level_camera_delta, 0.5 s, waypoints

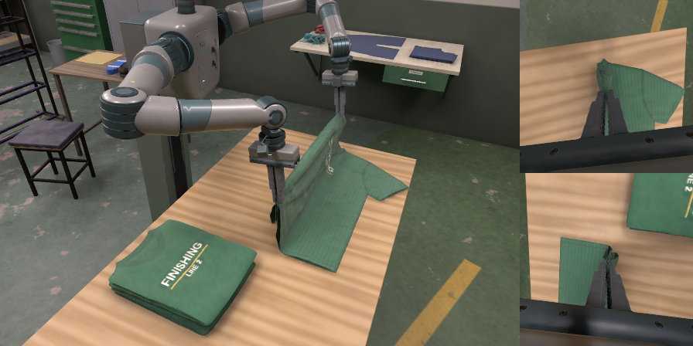R 60 671 845, 12 99 -7, -89 14 43, 5. L 333 671 1408, 12 99 -6, 89 -14 -44, 6. Base. Camera 872, 1 57 82, 100 -1 0

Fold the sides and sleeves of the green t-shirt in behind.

R464538518493500485495 L464539519493500486501
